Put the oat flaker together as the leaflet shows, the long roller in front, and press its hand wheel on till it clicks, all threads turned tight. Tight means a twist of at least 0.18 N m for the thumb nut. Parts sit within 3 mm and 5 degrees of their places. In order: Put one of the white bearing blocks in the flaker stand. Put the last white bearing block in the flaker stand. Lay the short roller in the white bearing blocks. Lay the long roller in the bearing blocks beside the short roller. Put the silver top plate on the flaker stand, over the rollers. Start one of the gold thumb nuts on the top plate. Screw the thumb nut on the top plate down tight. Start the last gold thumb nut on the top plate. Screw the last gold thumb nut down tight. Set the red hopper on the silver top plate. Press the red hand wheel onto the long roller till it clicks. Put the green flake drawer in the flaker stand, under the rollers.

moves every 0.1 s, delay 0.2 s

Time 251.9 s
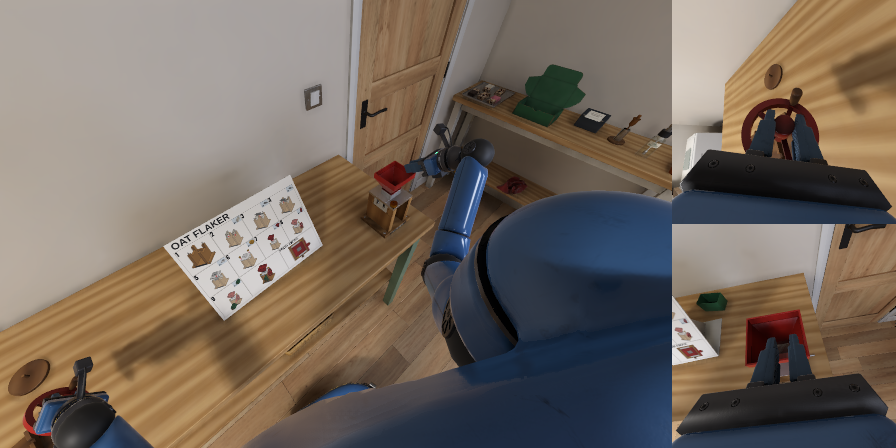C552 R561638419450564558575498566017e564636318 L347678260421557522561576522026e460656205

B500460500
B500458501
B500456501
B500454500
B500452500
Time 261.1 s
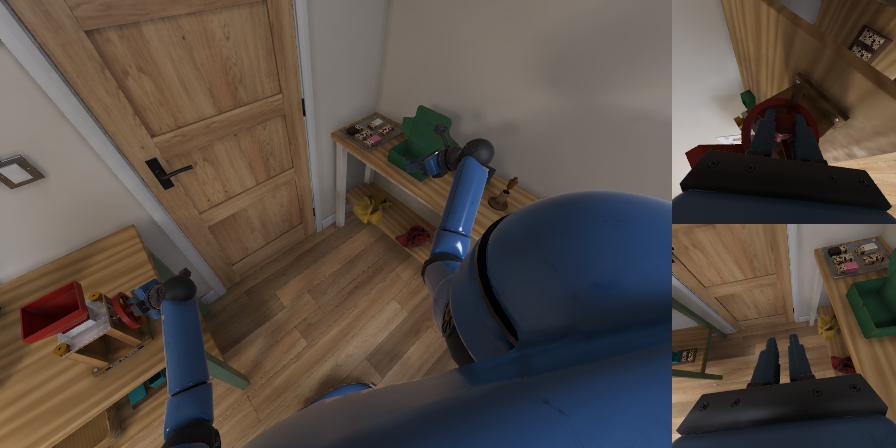C552 R561638419450564558575499566017e564636318 L358680316419558508545571446026e437652238

hold
L496499496
L492499493
L491499492
L491499492
L491499492
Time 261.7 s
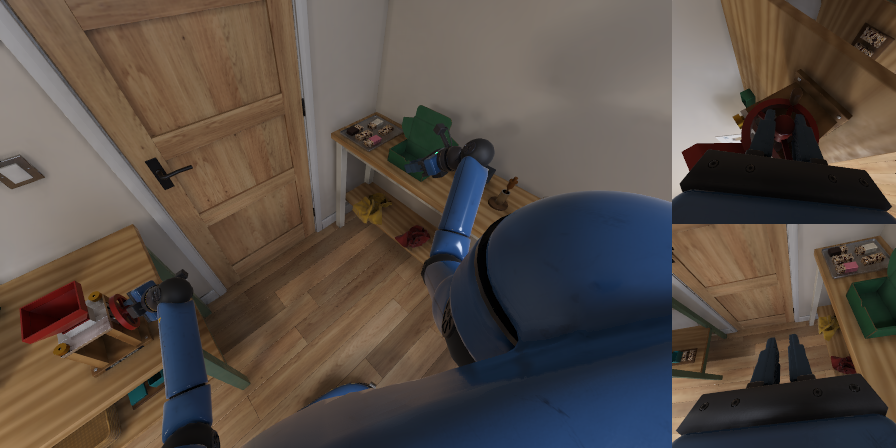C552 R561638419450564558575499566017e564636318 L356680314419558508545571446026e437652237

L489500490
L486500488
L483500485
L481500483
L497501497500500500500 B500500500
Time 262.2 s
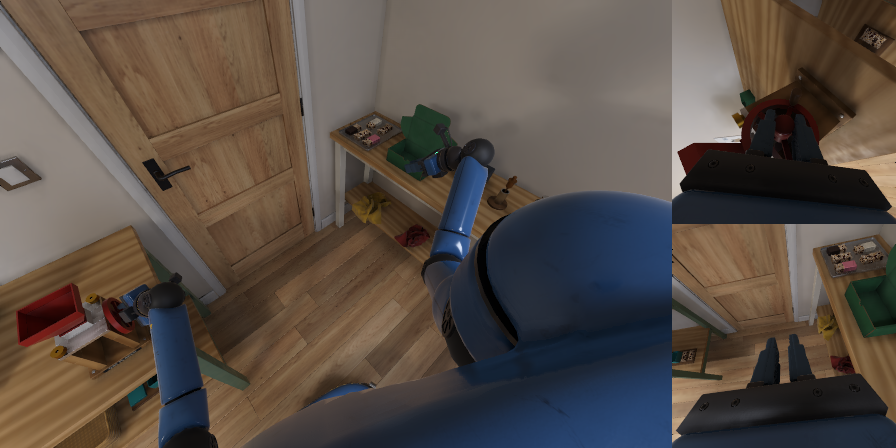C552 R561639418450564558575499566017e562636317 L353680312419559509545571446026e435653234

hold
hold
hold
hold
L498500498
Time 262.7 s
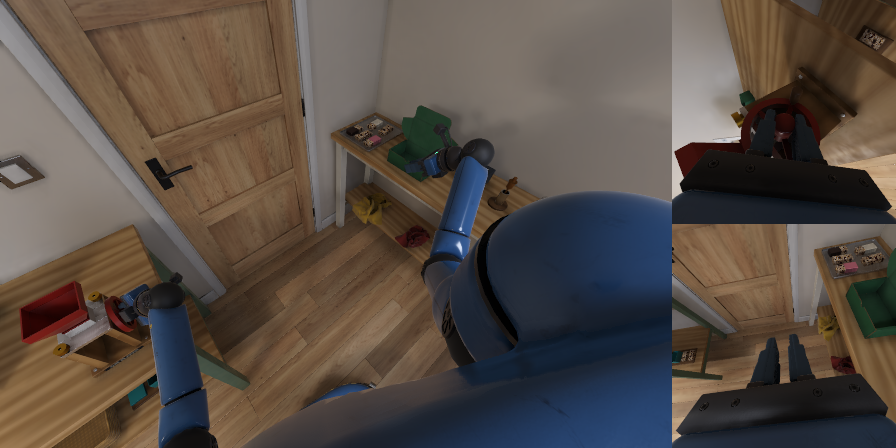C552 R561638419450564558575498566017e564636319 L354680313420559511545571446026e437653236

L499500498499499501500
L500500499499497502500
L502500500498497502500
L503500501
L504500502
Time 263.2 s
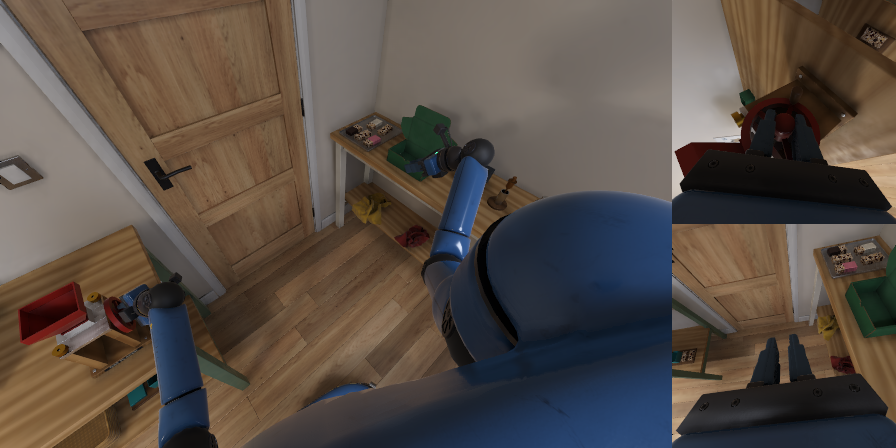C552 R561638419450564558575499566017e564636318 L354680312419558508545571446026e437653236

L504500503
L503500502
L502500501
hold
hold
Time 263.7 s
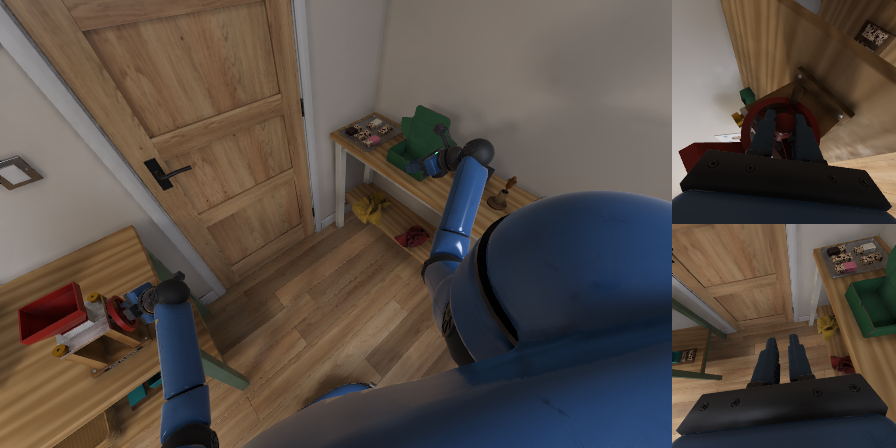C552 R561638419450564558575499566017e564636318 L355680313418557506546571446026e437652237

hold
L500500499
L498500498
hold
hold
hold
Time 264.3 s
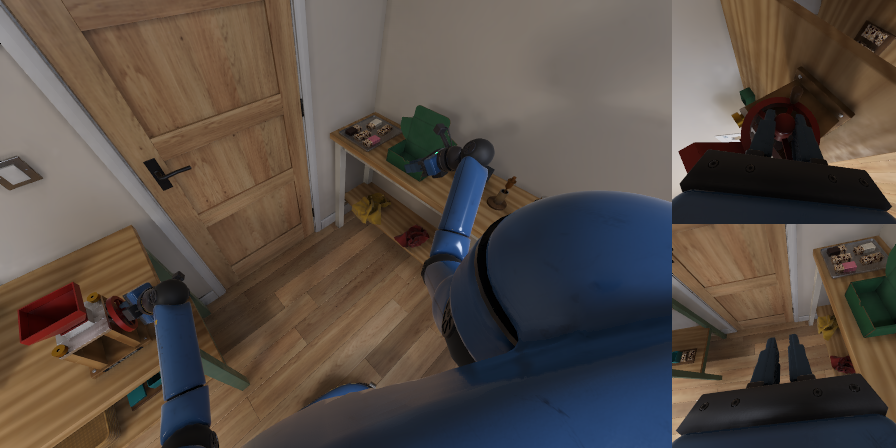C552 R561638419450564558575499566017e564636318 L355680313419558507546571446026e436653237

L498500499
L498500498
hold
L499500499
hold
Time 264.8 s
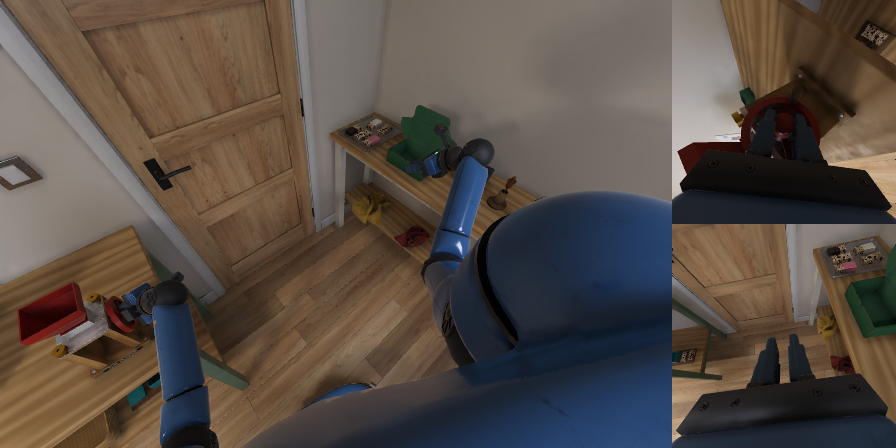C552 R561638419450564558575499566017e564636318 L354680313419558507546571446026e436653237

hold
hold
L500500500
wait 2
R500500500500500500540 L500500500500500500511
R500500500500500500540
R500499500500500500540
R500499500500500500540
R500500500500500500540
R500500499500500500540
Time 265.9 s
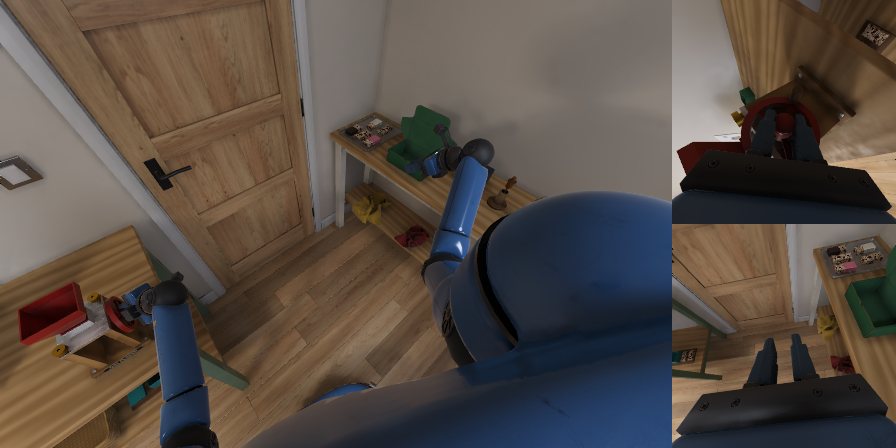C552 R561638419450564558575499566030e564636318 L354680313419558507546571446032e436653237

R500500499500500500529
hold
hold
hold
hold
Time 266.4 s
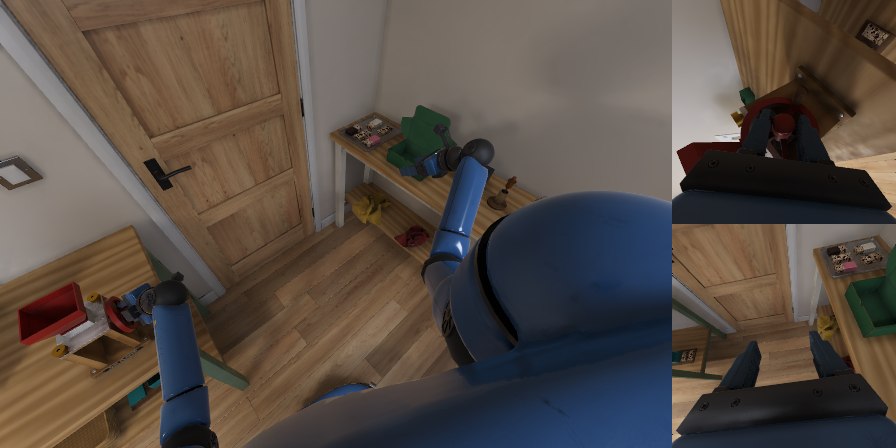C552 R561638419450564558575499566083e564636318 L354680313419558507546571446037e436653237

hold
R497496500500499500500 L505497500
R491489501501497499500 L513493501
R482479502503494498500 L522487503
R472469503504490497500 L530481505501500500500
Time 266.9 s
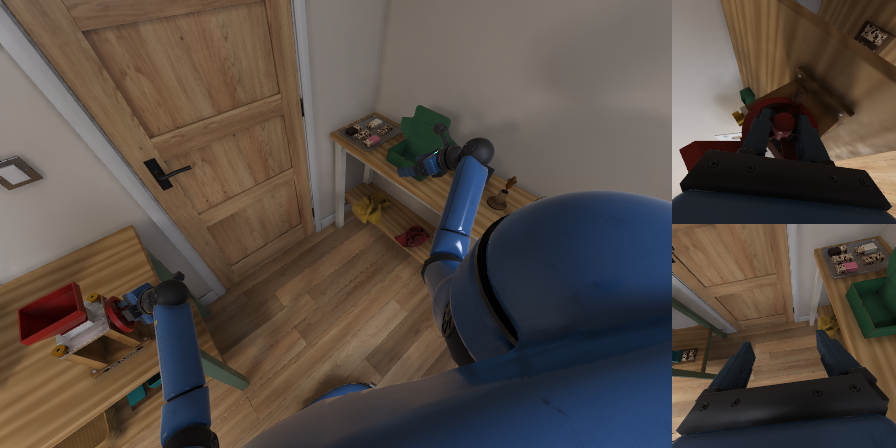C552 R560637419450564558575498567086e564636318 L356679313419558507546571446037e437653237

R466463504505487496500 L532476507508501499500
R464460505505486496500 L529472510519504498500
R464460504505486496500 L526471511527506495500
R465459503505487497500 L524472510529506492500
R465459503505487497500 L522474510529505490500
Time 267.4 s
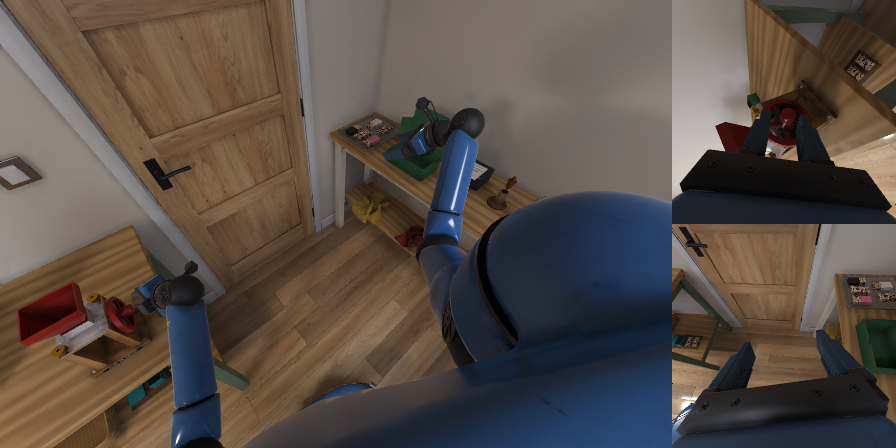C552 R544619421442563552558488580086e561630327 L371667317420557521545579459037e442654232

R464460504505487497500 L521475510528505487500
R464461504504487498500 L521477509526505484500
R465461504504487498500 L521477509524505482500
R465461504503488498500 L521478509522504480500
R465461504503489499500 L521478508521504478500
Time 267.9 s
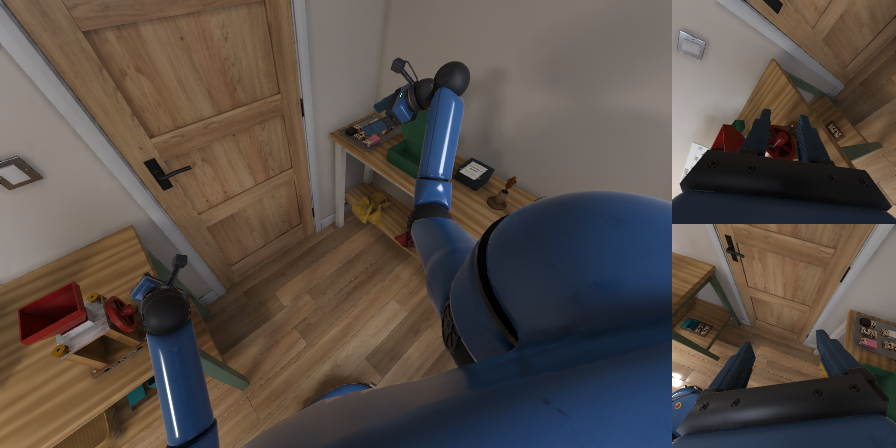C552 R522595423433562540533477591086e553613342 L385652323440553561566575500037e445656220

R465460503502489499500 L521478507519505476500
R465460503502489499500 L522477507516506474500
R465460504501490500500 L523476507514507473500
R465461504500491500500 L524476507511508473500
R467463503499492500500 L525476507508510474500
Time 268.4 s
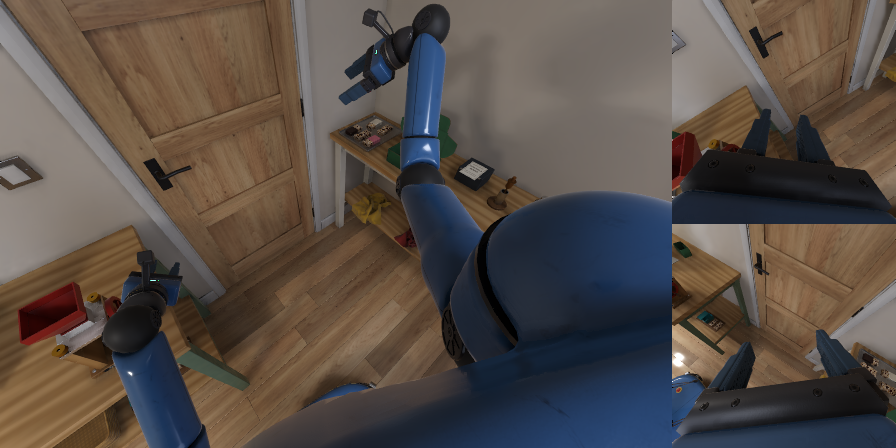C552 R504575425428563529515473595086e546597350 L396641327468549581591540512037e445656220

R472468502499495500500 L525476506506511478500
R479475502499497500500 L522479505503510484500
R487483501499498501500 L516484503501507492500
R494491501 L509490502500504498500
R498497501 L505496501
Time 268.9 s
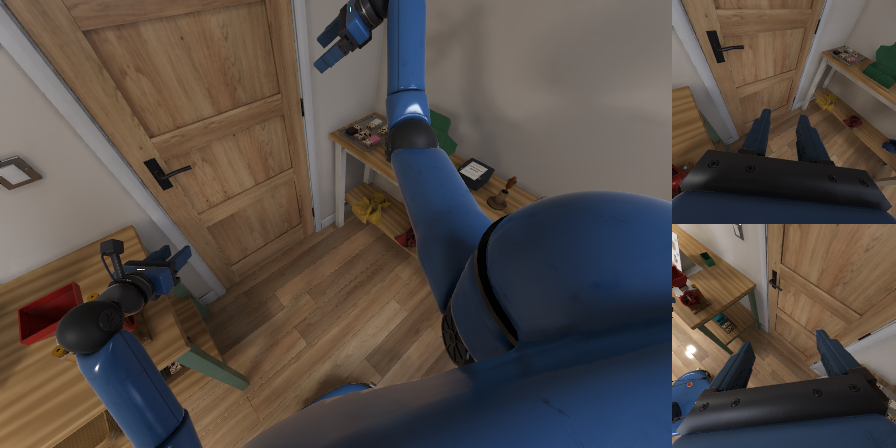C552 R489558426425563519504475597086e538575355 L409629330501546589600501498037e440655227

hold
hold
hold
hold
hold
R500499499 L499499499
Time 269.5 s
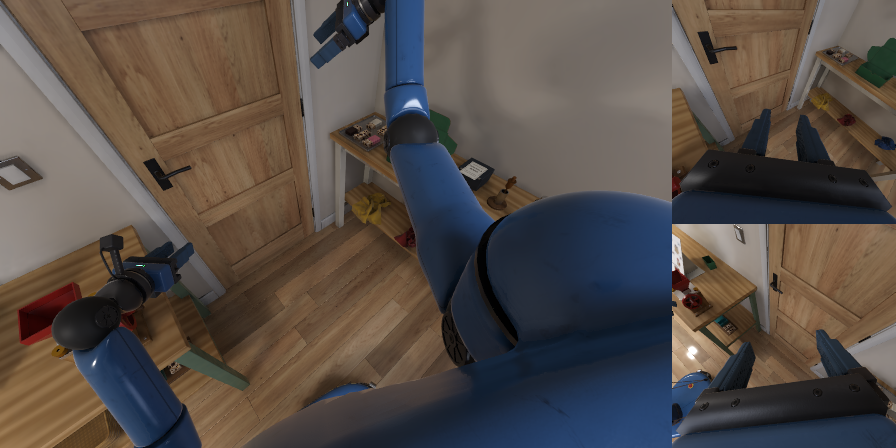C552 R488557427424563519504475597086e536572355 L410627330504546589600500496037e438655228

hold
hold
hold
B501501501
B503506504
R499500500 B505512507
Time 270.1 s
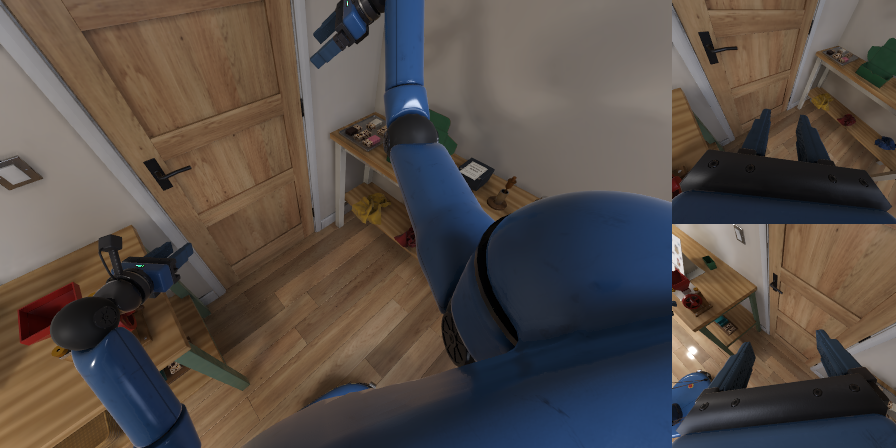C552 R488557427424563519504475597086e536572355 L410627330504546589600500496037e438655228

B508519511
B511525515
B514531518
B516536521
B518540524
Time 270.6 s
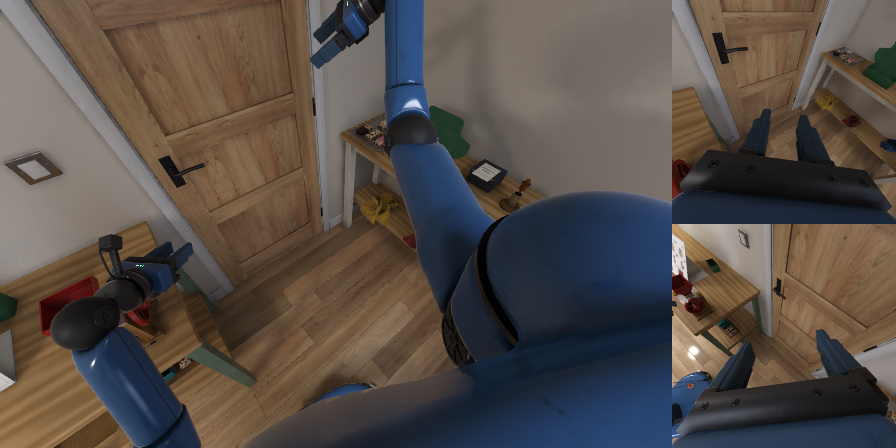C552 R488557427424562519504475597086e535572355 L409626330503546589600501496037e437655228

B519545527
L499500499 B521550530
B523554533
B524557535
B525560536
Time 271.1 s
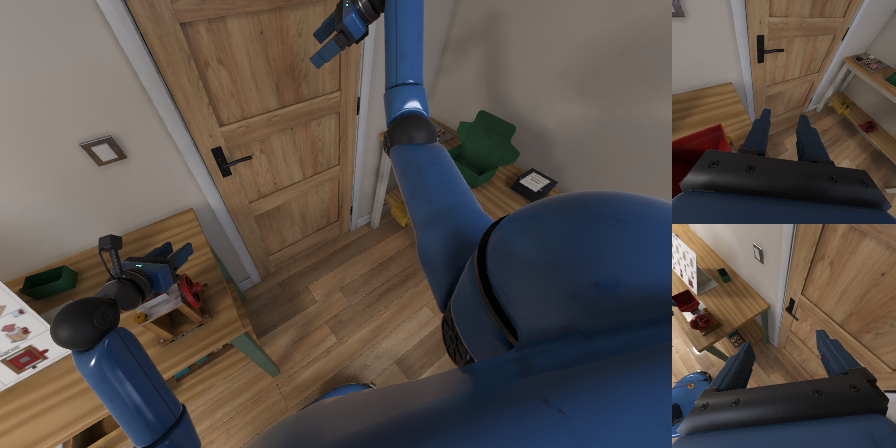C552 R488557427424563519504475597086e535572355 L409627330503546589600501496037e437655228

B526563537
B527564538
B527565539
B528566540
B527566539
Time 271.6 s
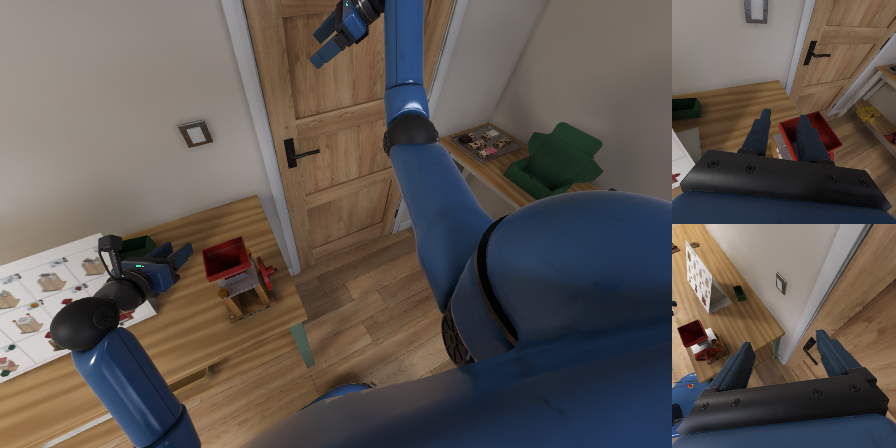C552 R488557427424563519504475597086e536572355 L410627330504546589600500496037e438655228

B527564539
B526563538
B526561537
B525559535
B524556534
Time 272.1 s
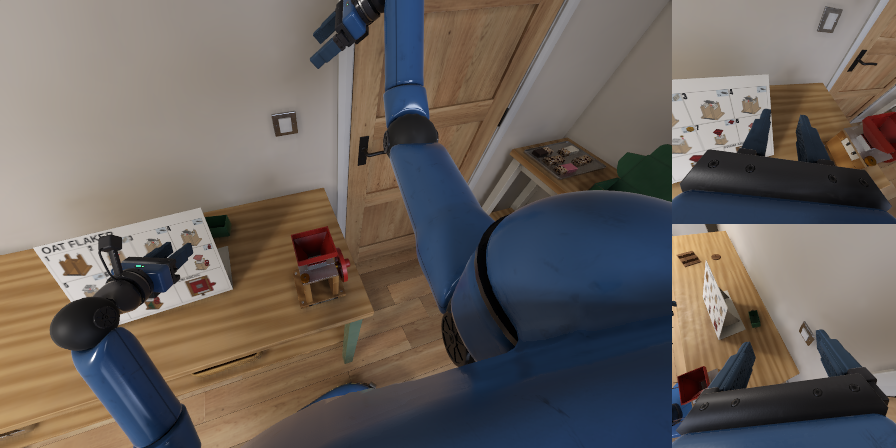C552 R488557427425563519504475597086e537572355 L410627330504546589600500496037e439655228

B522552532
B521548529
B519543526
B517539523
B514533520
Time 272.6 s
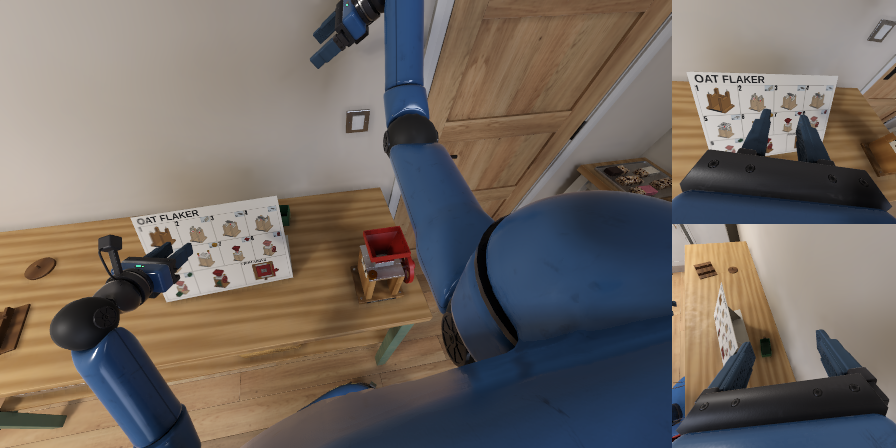C552 R488557427425563519504475597086e537572355 L410627330504546589600500496037e439655228

B512527516
B510521513
B507515510
B504509506
hold
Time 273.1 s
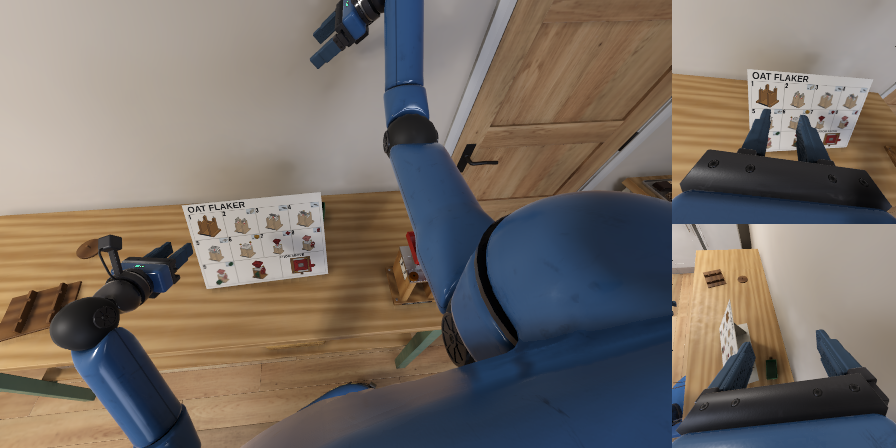C552 R488557427425563519504475597086e537572356 L410627330504546589600500496037e439655229

hold
hold
hold
hold
hold
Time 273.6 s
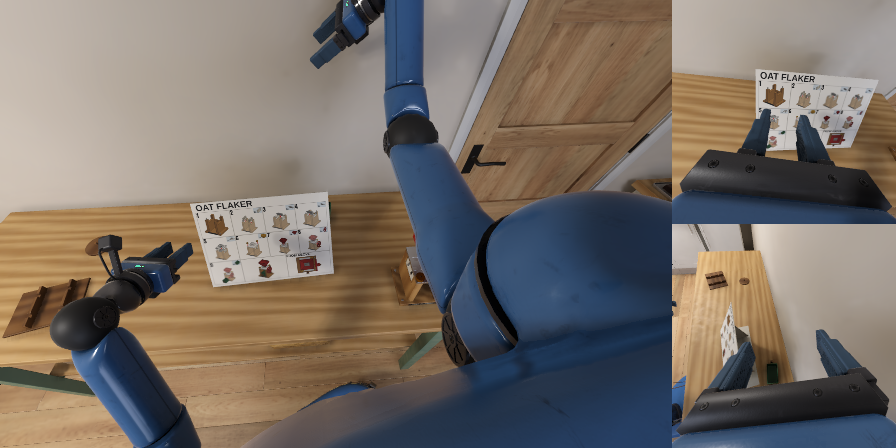C552 R488557427424563519504475597086e536572355 L409627330504546589600500496037e438655228

hold
R500502500 L500502500
R502507500e500507500 L501507500e500507500
R502512500e500513500 L502512500e499514501
R501517500e500517500 L501516500e499518501
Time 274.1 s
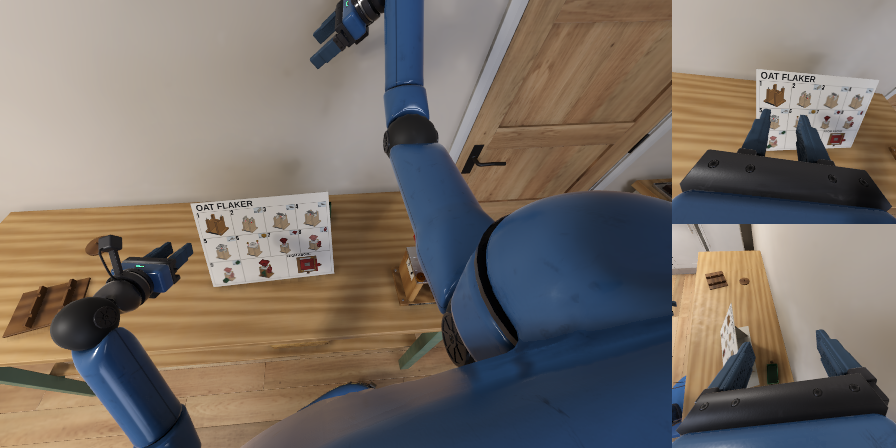C552 R488557427425563519504475597086e537574355 L410627330504546589600500496037e439656228

R499520500e500520500 L499519500e500519499
R499524500e500524500 L499524500e502520497
R499523499e500523500 L500524499e502520497
R500520499e500521500 L500521499e501520499
R501518499e500519500 L500519499e500520501
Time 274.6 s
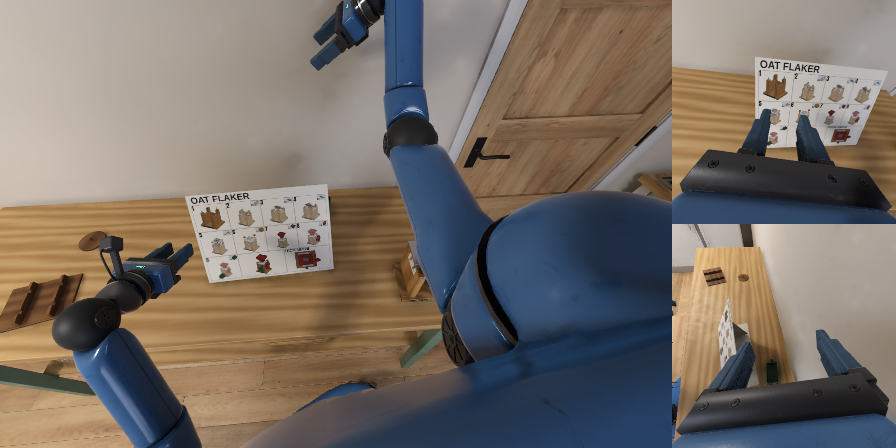C552 R488558427424563519504475597086e536573355 L410628330504546589600500496037e439655228

R501520500e500521500 L500521500e500521500
R500522500e500522500 L500521500e500521500
R500520500e500520500 L500519500e500520501
R500520500e500520500 L500520500e500520500
R500519499e500520500 L500520500e500520500
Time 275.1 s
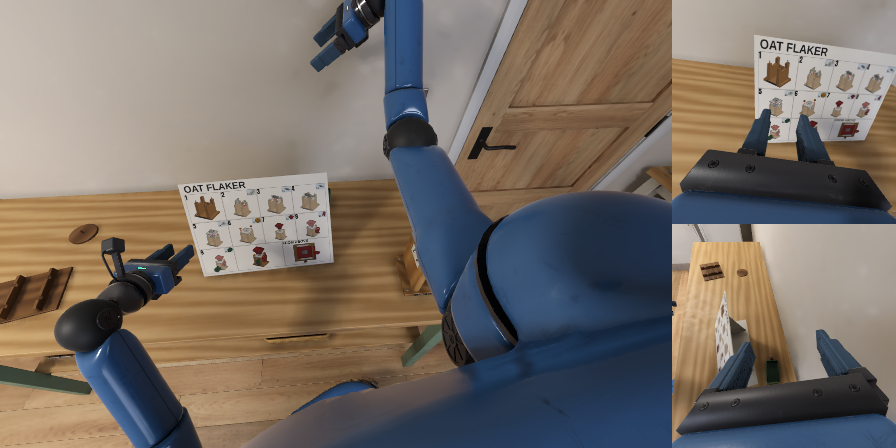C552 R488559427424563519504475597086e536574355 L409629330504546589600500496037e439655227

R500520499e500521500 L501520499e500520500
R500519499e500520500 L501519499e500520501
R500520500e500520500 L500520500e500521500
R500520500e500520500 L500520500e500520500
R500519500e500519500 L500519500e500520500
